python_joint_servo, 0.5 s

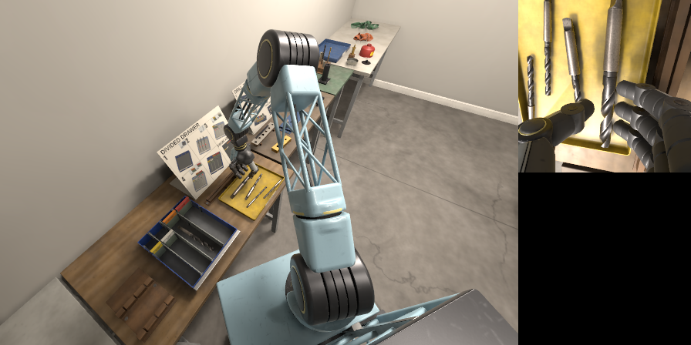R joints 11 51 15 102 -28 38 -14, 696 -20 64, -11 -9 -99, 79 60 -14, 27, tips 0 -26 176, 30 24 178, 0 24 178, -30 24 178. Torso joints 596. Camera 11 176 942, 59 -23 -78, -36 -93 0
arm.servo_j([0.194, 0.894, 0.267, 1.777, -0.493, 0.663, -0.251])
arm.gripper.move(0.027)
arm.move_thumb(0.000, -0.026, 0.176)
arm.move_index(0.030, 0.024, 0.178)
arm.move_middle(0.000, 0.024, 0.178)
arm.move_ring(-0.030, 0.024, 0.178)
torso.move(0.596)

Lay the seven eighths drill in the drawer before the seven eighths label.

arm.servo_j([0.264, 0.867, 0.296, 1.860, -0.494, 0.489, -0.281])
arm.move_ring(-0.030, 0.025, 0.178)
